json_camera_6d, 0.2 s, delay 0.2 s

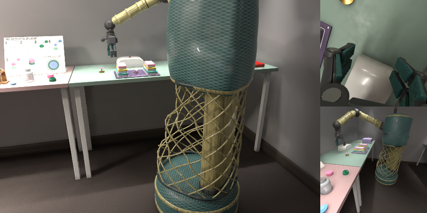R -387 -419 1999, 2 93 36, -40 -32 86, 80. Base. Camera 1233, -1 -93 -36
{"arm": {"position": [-0.387, -0.419, 1.999], "rotation": [-0.917, 0.158, -0.365, -0.397, -0.324, 0.858], "gripper": 0.080}, "base": [0.000, 0.000, 0.000]}

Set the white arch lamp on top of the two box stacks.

{"arm": {"position": [-0.400, -0.422, 2.028], "rotation": [-0.972, 0.097, -0.215, -0.236, -0.357, 0.904], "gripper": 0.080}, "base": [0.000, 0.000, 0.000]}
